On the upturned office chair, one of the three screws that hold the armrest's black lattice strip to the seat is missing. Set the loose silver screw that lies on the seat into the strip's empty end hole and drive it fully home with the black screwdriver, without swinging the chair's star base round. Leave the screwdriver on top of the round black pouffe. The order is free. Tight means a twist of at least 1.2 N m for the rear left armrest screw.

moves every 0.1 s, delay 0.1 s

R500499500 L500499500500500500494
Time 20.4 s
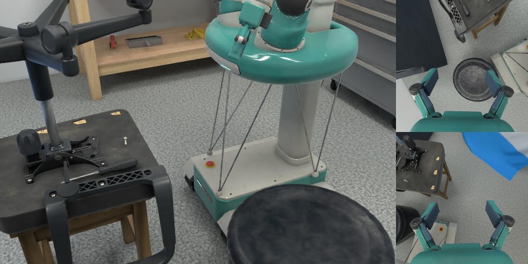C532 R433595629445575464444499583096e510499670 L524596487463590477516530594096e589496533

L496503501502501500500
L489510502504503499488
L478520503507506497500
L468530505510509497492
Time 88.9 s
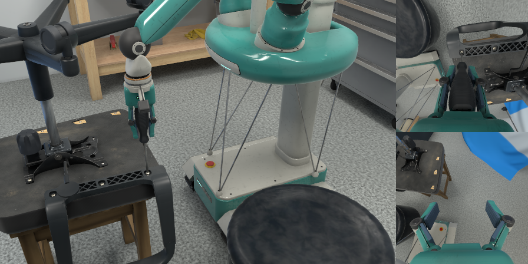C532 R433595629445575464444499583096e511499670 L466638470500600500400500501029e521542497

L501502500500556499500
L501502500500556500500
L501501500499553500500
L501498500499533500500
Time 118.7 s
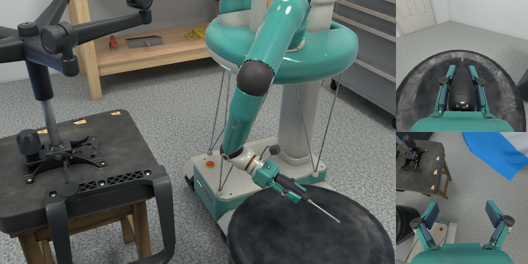C532 R433595629445575464444499583096e511499670 L575699475581531451448500415029e539612486

L508506503
hold
hold
hold
hold
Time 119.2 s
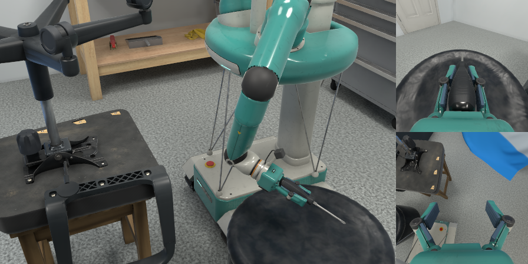C532 R433595629445575464444499583096e511499670 L577701476582531453450500413029e541614486

hold
hold
L500498500
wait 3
R500501500 L500501501
R500506500e500508500 L500506501e500508500
R500514501e501516500 L500514500e500516500
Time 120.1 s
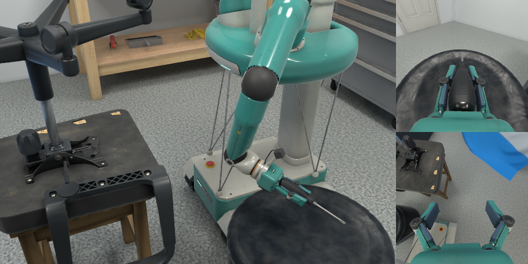C532 R432596629445575464444499583096e510500670 L577701476582531453450500413029e541615486

R501521500e499521500 L500521500e500522501
R501526500e495522500 L500525500e501526503
R500523500e497522500 L500523500e501524502
R500520500e499521500 L500520500e500521500
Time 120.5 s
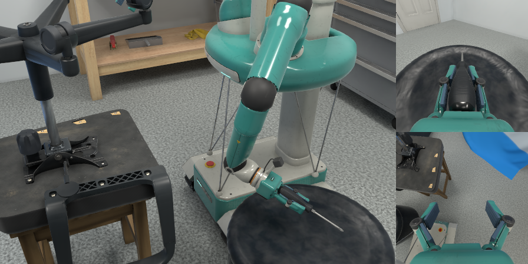C532 R433606629445575464444499583096e509510670 L577712476583531453450500413029e541625487

R500518500e500520500 L500519500e500520500
R500519500e500520500 L500519500e500520500
R500518500e501520500 L500518500e500520499
R501517500e502520500 L500517500e500519499
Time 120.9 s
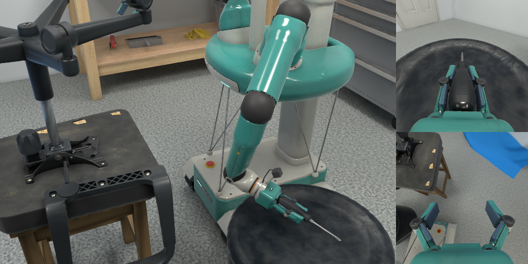C532 R432615629445575464444499583096e509519670 L577721476582531453450500413029e541634487

R501513500e505519500 L500513500e499515498
R500507501e504513500 L500507500e499509498
hold
hold
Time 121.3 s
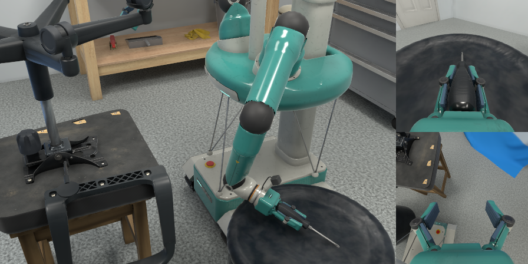C532 R432620629445575464444499583096e511524670 L577725476583530453450500413029e541639486

hold
hold
hold
L500501500
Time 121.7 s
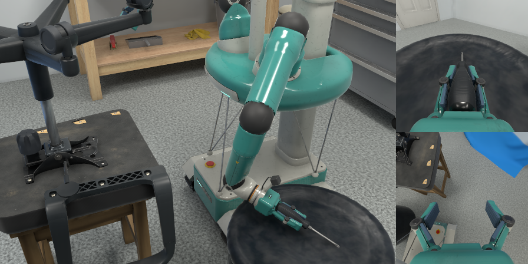C532 R432620629445575464444499583096e511524670 L577726476583530452450500413029e541639486

L500503500
L501505500
L501505500
L500504500
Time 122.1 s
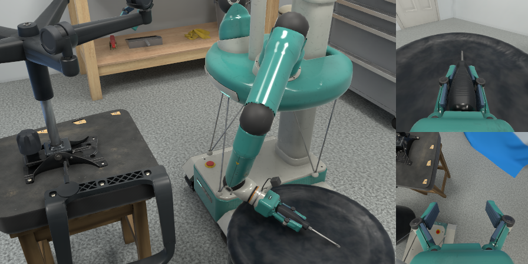C532 R432620629445575464444499583096e511524670 L577727476583530453450500413029e541641487

L500505500
L500506500
L500506500
L501505500
